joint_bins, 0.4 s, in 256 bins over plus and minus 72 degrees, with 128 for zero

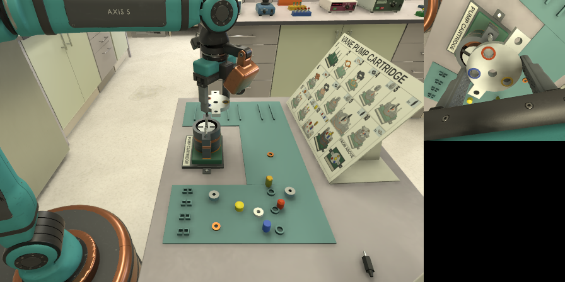R joints -19 -2 96 0 85 60, 612 187 157, 0 0 -100, 66 75 0, 76. Camera 609 -406 496, -1 78 -63, 100 0 -1

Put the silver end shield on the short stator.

129 126 133 128 125 127 159
